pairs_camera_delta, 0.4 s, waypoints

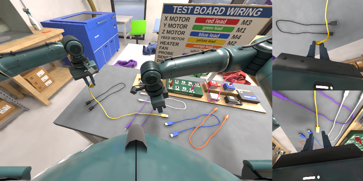R 110 79 443, 31 65 69, -4 -72 69, 28. L -246 -35 515, -3 65 76, -82 42 -39, 15. Base. Head 0 47. Camera 467, 0 -68 -73

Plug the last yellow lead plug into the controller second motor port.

R: position x=+1 y=+0 z=+0 rotation rx=+0.1 ry=-0.1 rz=+0.1 | L: position x=+1 y=+0 z=-1 rotation rx=+0.0 ry=-0.1 rz=+0.1 grip=-15 | base forward=-5 left=-7 turn_left=-1.6 | head pan=+0.1 tilt=+0.0
